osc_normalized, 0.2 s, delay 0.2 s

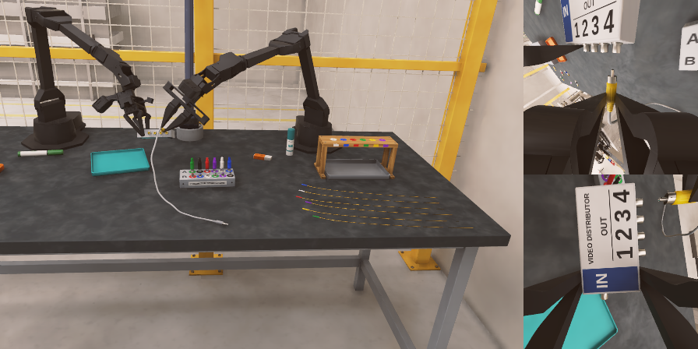R 321 -115 125, 40 32 -86, 91 -9 40, 54. L 402 -41 173, 28 -67 -69, 34 74 -58, 9. Camera 1531 105 553, -90 11 -42, 9 99 5

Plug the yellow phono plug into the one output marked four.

[0.000, 0.000, 0.000, 0.000, 0.000, 0.000, -0.34, -0.017, 0.005, 0.006, 0.003, -0.001, -0.004, 1.00]
